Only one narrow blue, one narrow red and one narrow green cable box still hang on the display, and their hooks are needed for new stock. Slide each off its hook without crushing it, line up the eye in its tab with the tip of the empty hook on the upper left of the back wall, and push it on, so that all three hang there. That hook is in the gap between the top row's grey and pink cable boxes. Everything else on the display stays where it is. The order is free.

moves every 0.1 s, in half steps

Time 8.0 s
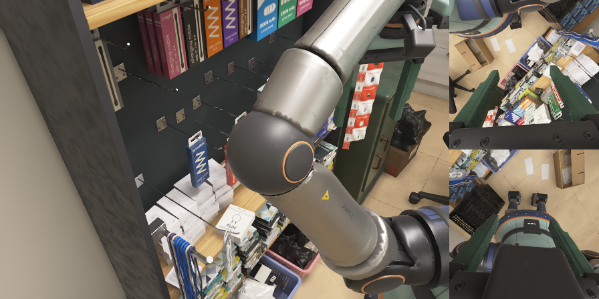C540 R589584389499600500600501509080e649552362 L551585364500600500400500490080e507559319

L500500500500500500494
L501500503500498496500
L502502508499496488500
L505506516499494477500
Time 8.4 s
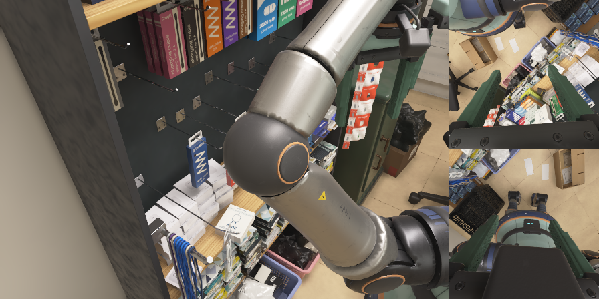C540 R589584389499600500600501509080e649552362 L552585365506600499401506488074e506560319

L508506523498492470500
L508508527498490465500
L508508527496488464500
L507508526496488464500
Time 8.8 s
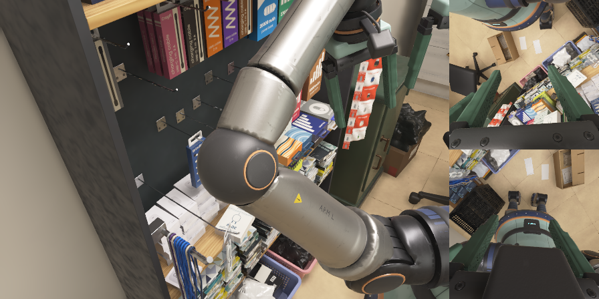C540 R589584389499600500600501509080e649552362 L554586371532595499407531480074e499565321

L507506526497488462500
L507506526496486464500
L507508526498486465500
L508508527496486464500
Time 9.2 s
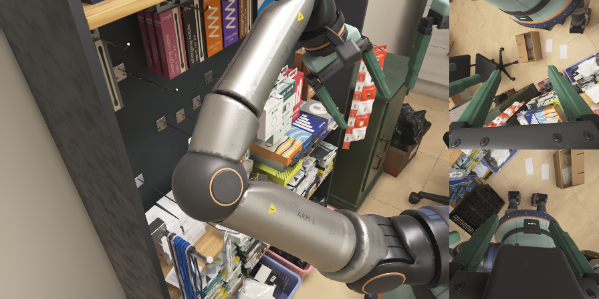C540 R589584389499600500600501509080e649552362 L555588376553585500419551471074e491574323

L507508526495486466500
L504508527495486466500
L505508525495486466500
L502508526495486466500
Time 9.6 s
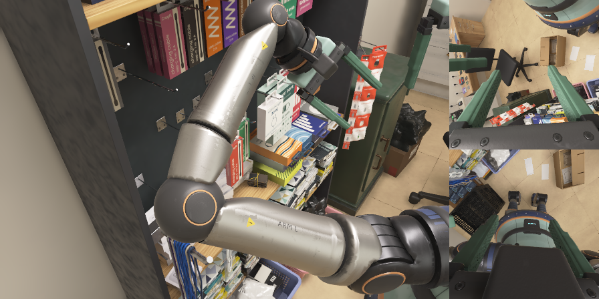C540 R589584389499600500600501509080e649552362 L556590382575566505441570460074e484584323

L504508527494484465500
L502510526493484467500
L501510528493484467500
L499512527493484467500
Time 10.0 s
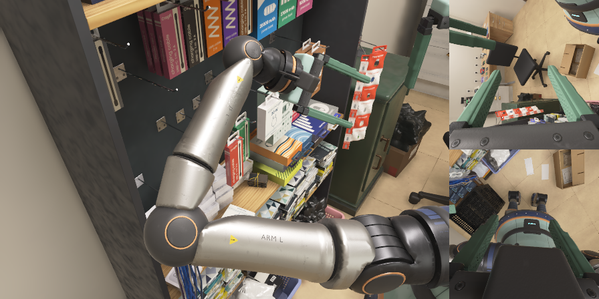C540 R589584389499600500600501509080e649552362 L556592387587548511463579451074e478597323

L499512527492484468500
L498512529492484468500
L497514528490482468500
L495514527490482468500
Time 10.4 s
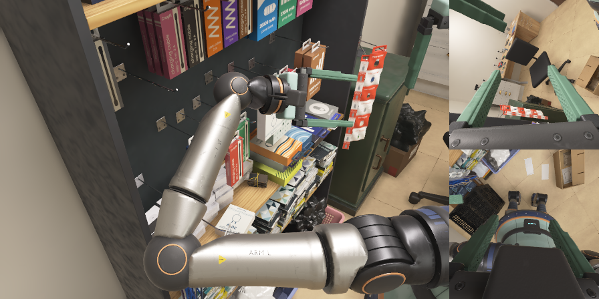C540 R589584389499600500600501509080e649552362 L556595394595523521493581442074e475614324

L495514527490482468500
L495518527489482469500
L494520528488482471500
L491520529486482470500
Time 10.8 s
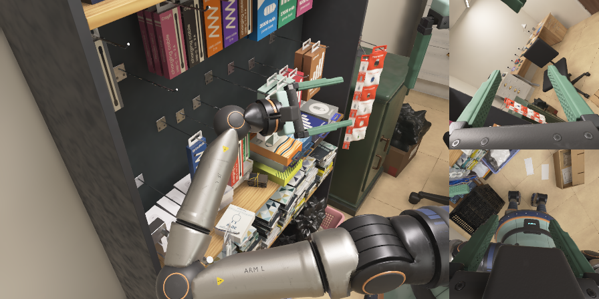C540 R589584389499600500600501509080e649552362 L554599400594504533520574436074e475634325

L490522527486480470500
L490524527488480471500
L488524527485480472500
L487528529485480472500
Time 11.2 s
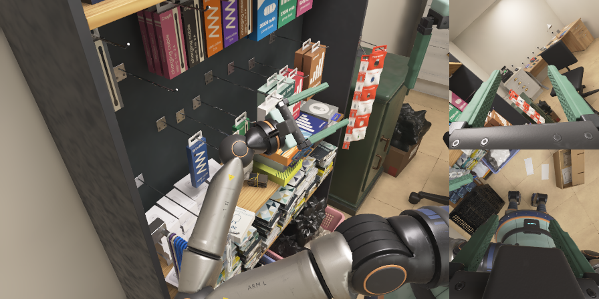C540 R589584389499600500600501509080e649552362 L552604406587488547545560433074e480648321

L485530528485480472500
L486532527485478474500
L483534527482478475500
L481536526482478475500
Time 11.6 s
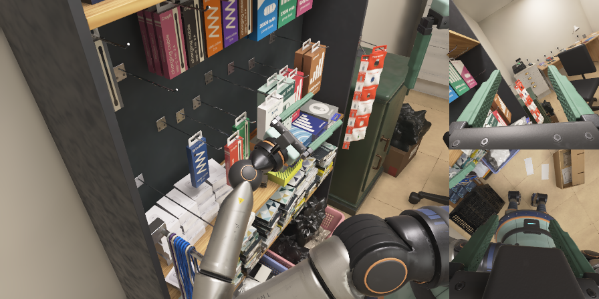C540 R589584389499600500600501509080e649552362 L548611412575478563566540436074e484655314

L481540526483476477500
L479542527483476477500
L477544526482474479500
L477546526483474482500
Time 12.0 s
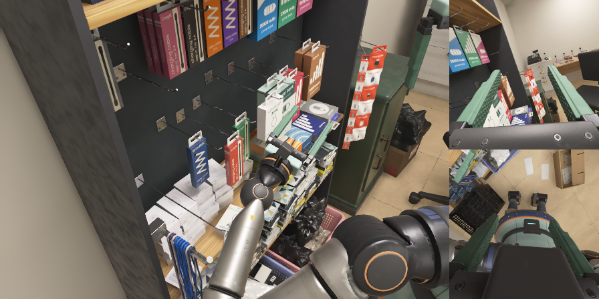C540 R589584389499600500600501509080e648552362 L544621418557476579582520446074e487657307

L475548525483472482500
L474548523483470484500
L473550522482468486500
L470550523484468487500
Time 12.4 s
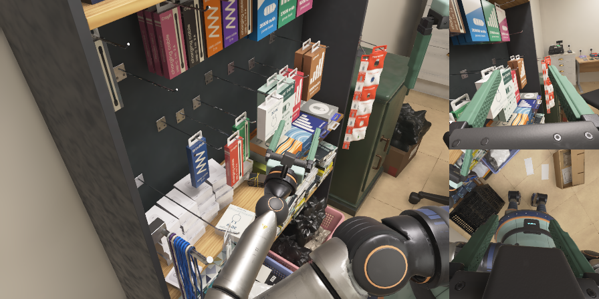C540 R589584389499600500600501509080e648552362 L539630423538481590592506462074e485651305

L468550522488466489500e488490519
L469550520489464492500e493504526
L468548517489464494500e497510532
L467546514490462497500e506528532
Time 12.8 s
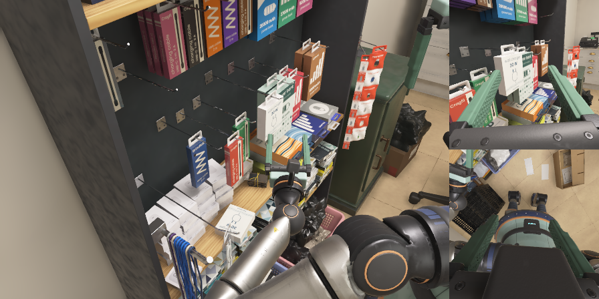C540 R589584389499600500600500509080e648552362 L531642427509488599600497490074e483651310

L466544514494462499500e520550531
L468540513496462500500
L469538511499462502500
L473534508500462504500
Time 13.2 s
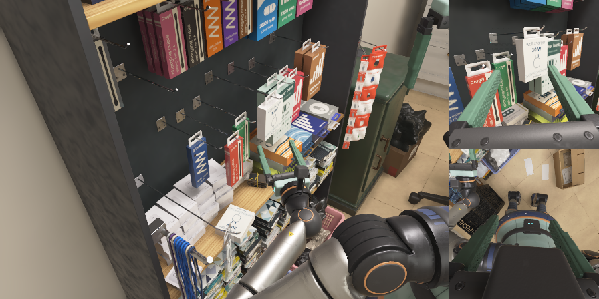C540 R589584389499600500600501509080e649552362 L524651430480490598598498520074e490665316

L474530507502462505500
L472528506504464505500
L472526506506464506500
L473522504508464506500
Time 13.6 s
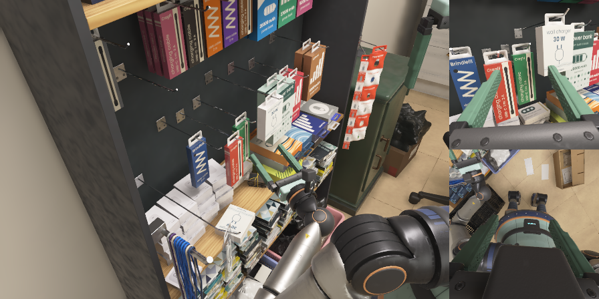C540 R589584389499600500600500509080e648552362 L518657431455485588589501546074e504679320

L476520503511464508500
L476518503513466509500
L477516501513466509500
L479512500513470509500
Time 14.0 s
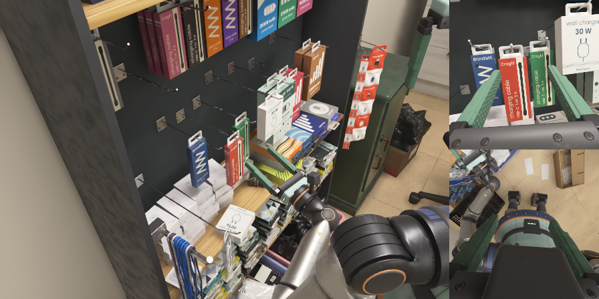C540 R589584389499600500600500509080e648552362 L513661431436473572574501567074e516687326

L484510501511474508500
L488508501510480507500
L493504501506486506500
L496502500504492502500
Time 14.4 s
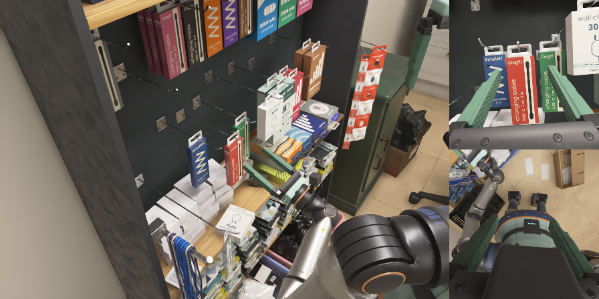C540 R589584389499600500600500509080e648552362 L511662432429466561565500576074e522689332

L498500499502498501500
hold
hold
L497502501500500500497
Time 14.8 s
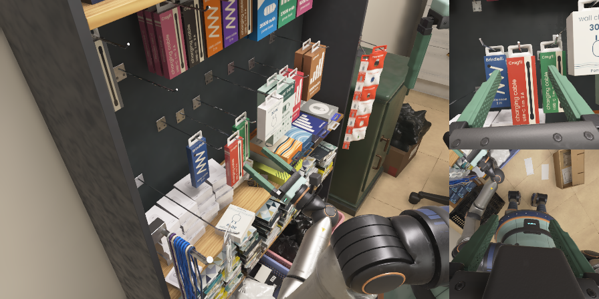C540 R589584389499600500600501509080e648552362 L511662431428465560564500577074e522689332

L484504509
L468506517
L460506524
L457506529498498499500
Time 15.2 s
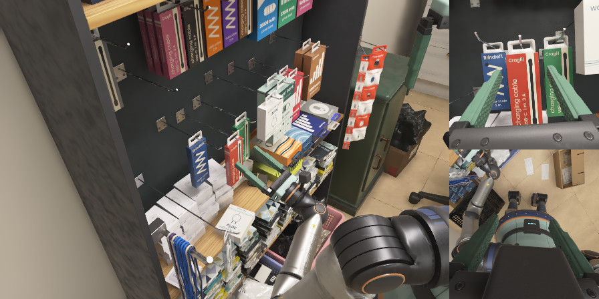C540 R589584389499600500600501509080e648552362 L504663435428465560564500577071e520688334

L460504529
L465502527
L472500523
L475500521
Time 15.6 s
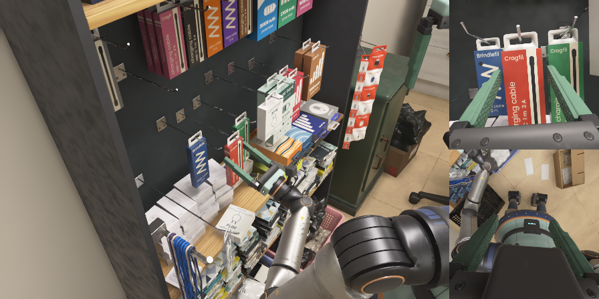C540 R589584389499600500600501509080e649552362 L497663441427465559563500577071e518687338

L485500512
hold
hold
L500500500500502500497
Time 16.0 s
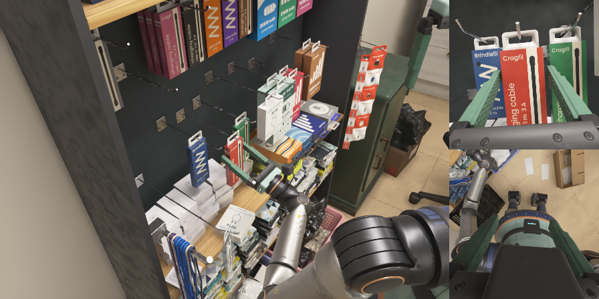C540 R589584389499600500600501509080e648552362 L495663442427465559563500577071e517686339

hold
L500500500500500500497
hold
L503500499500500500497
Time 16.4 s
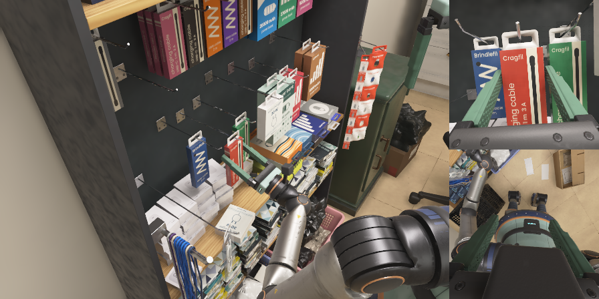C540 R589584389499600500600501509080e648552362 L495663442428465560564500577062e517686339

hold
L500502500500500500497
hold
L500500500500500500497
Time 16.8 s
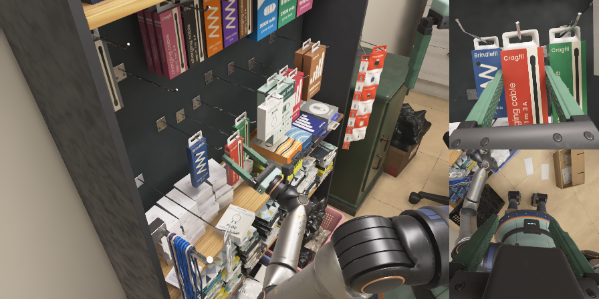C540 R589584389499600500600501509080e648552362 L495663442428465560564500577060e517686339

L500500500
hold
L500500500500500500497
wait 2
L507498495
L515496488
L520496483
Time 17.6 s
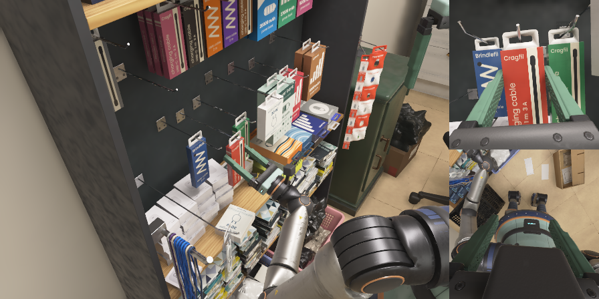C540 R589584389499600500600501509080e648552362 L497663441428465560564500577059e517687338

L518498483
L514496487
L512492490
L512490490
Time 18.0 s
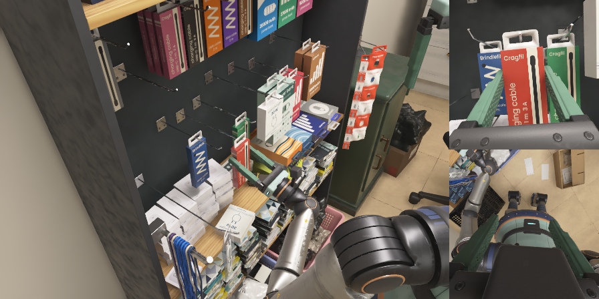C540 R589584389499600500600501509080e648552362 L500662438428465560564500577059e518687336

L512490490
L515492488
L517492484e501500494
L521486477e499500488
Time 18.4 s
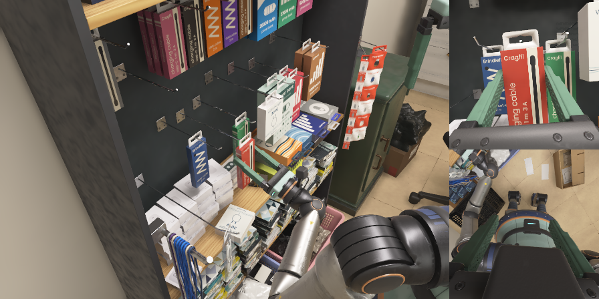C540 R589584389499600500600500509080e648552362 L504660435428465560564500577059e519688334

L517476468e499502484
L497462462e487496477
L473446461e469488472
L456436459e460480470
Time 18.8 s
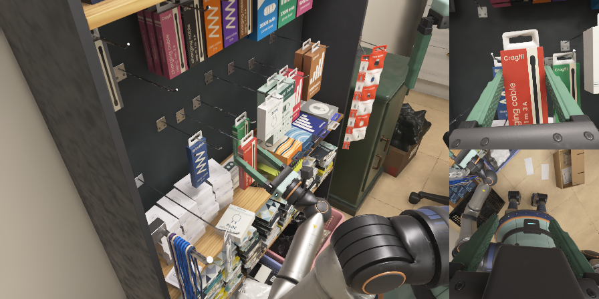C540 R589584389499600500600501509080e648552362 L503652428428465560564500577059e516687329

L450430453500498500500e454476467
L449428450
L449426450
L448428452
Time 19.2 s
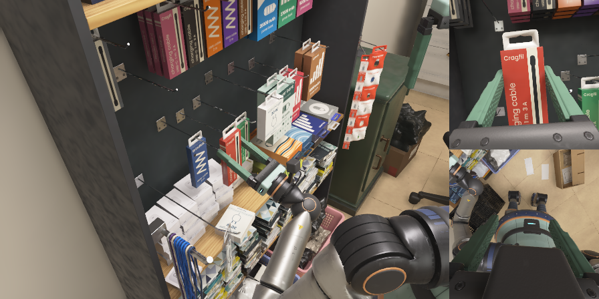C540 R589584389499600500600501509080e648552362 L492636418428466560564500577059e505680322

L450430453
L453436461
L457444470
L457448479
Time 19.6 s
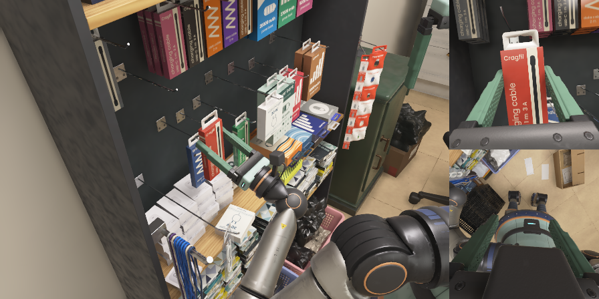C540 R589584389499600500600501509080e648552362 L482622409428466560564500577059e497672315

L454454485
L460464490
L469474495
L483486498
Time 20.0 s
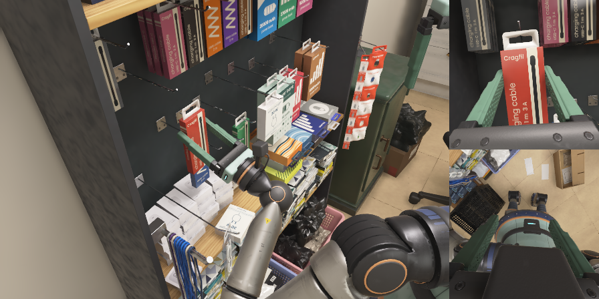C540 R589584389499600500600501509080e648552362 L474614407428465560564500577059e493667313

hold
hold
L500500500
Le487482495
Le480472491
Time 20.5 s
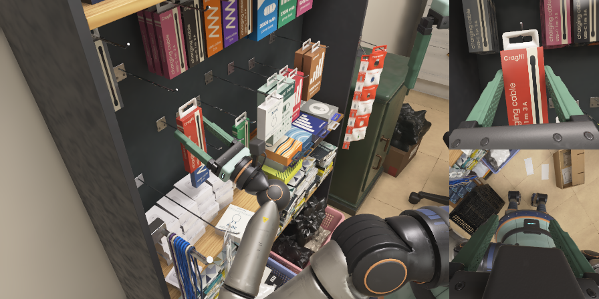C540 R589584389499600500600501509080e648552362 L473613407428465560564500577059e491665312

hold
hold
hold
L496484503
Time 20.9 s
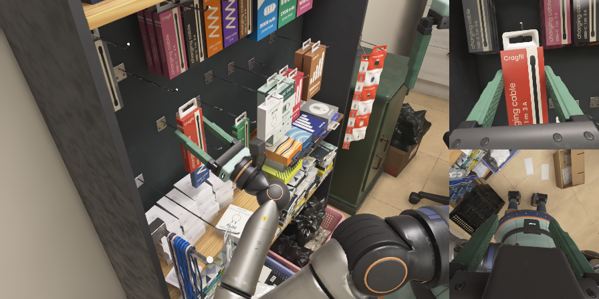C540 R589584389499600500600501509080e649552362 L473613407428465560564500577059e490663312

L494470506
L494462508
L493464510
L487476511
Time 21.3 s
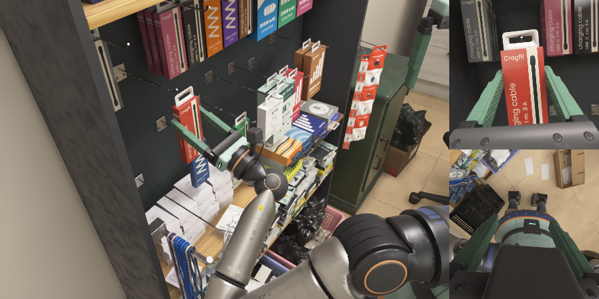C540 R589584389499600500600501509080e649552362 L472606409427465560563500577059e487660316

L484490514
L484498514
L487502511
L488506510
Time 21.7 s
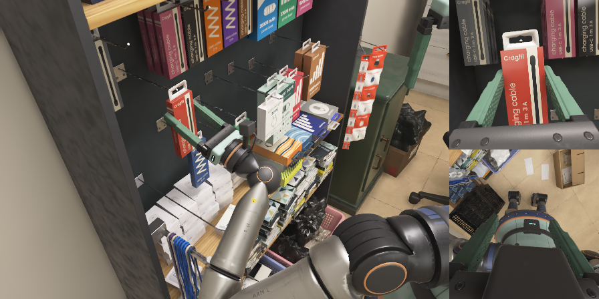C540 R589584389499600500600501509080e649552362 L469605411427465559563500577059e485658318

L490508510
L491510509
L489510508
L485508512
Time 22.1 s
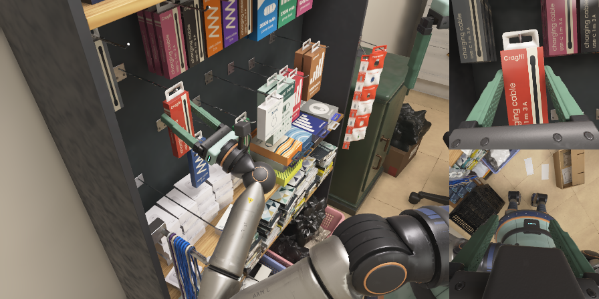C540 R589584389499600500600501509080e649552362 L467607413427465559563500577059e486659318

L480504517
L471500525
L463500532
L456500536
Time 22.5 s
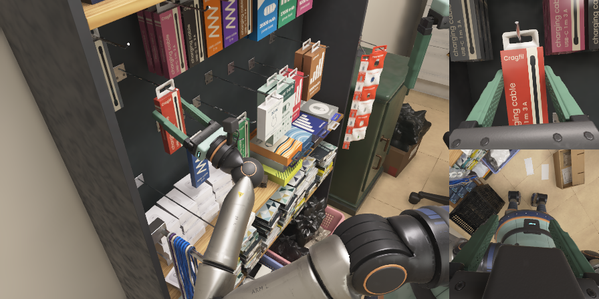C540 R589584389499600500600501509080e649552362 L460607419427465559563500577059e484657321

L455500537
L458500537
L462500534e488480519
L470502527
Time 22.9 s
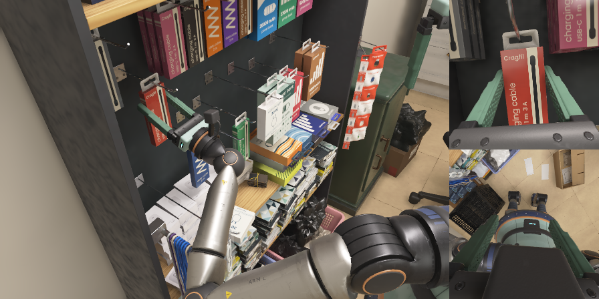C540 R589584389499600500600501509080e649552362 L450607427427465559563500577059e482654325

L479502518
L489502508
hold
L500500500
